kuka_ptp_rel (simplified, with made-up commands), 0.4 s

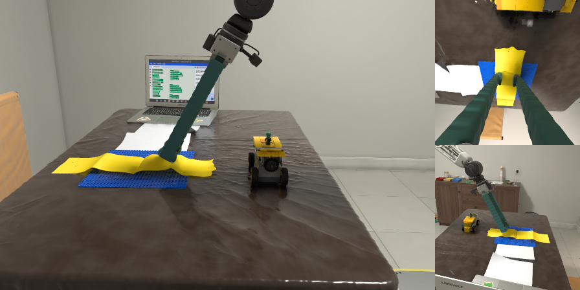R joints 1 24 101 0 27 2, 1033 -24 59, 48 -1 -88, 6 100 2, 44. Torso joints 169. Camera 884 867 368, 3 -95 -32, -100 -4 1

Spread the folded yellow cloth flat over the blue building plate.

PTP_REL {A1 0.01, A2 0.70, A3 2.55, A4 -0.03, A5 -4.07, A6 -1.28}
